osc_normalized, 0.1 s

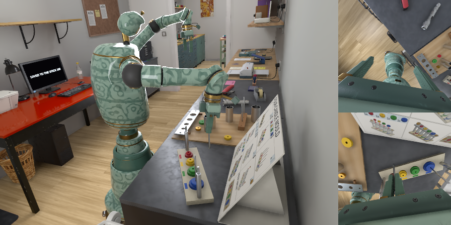R 308 -612 151, -13 3 -99, -25 -97 1, 5. L 474 111 368, 0 0 -100, 0 -100 0, 110. Base. Camera -3 -1360 569, 19 90 -38, 97 -24 -8

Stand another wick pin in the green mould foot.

[-0.119, -0.089, 0.003, 0.000, 0.000, 0.000, 1.00, 0.000, 0.000, 0.000, 0.000, 0.000, 0.000, -1.00, 0.000, 0.000, 0.000]
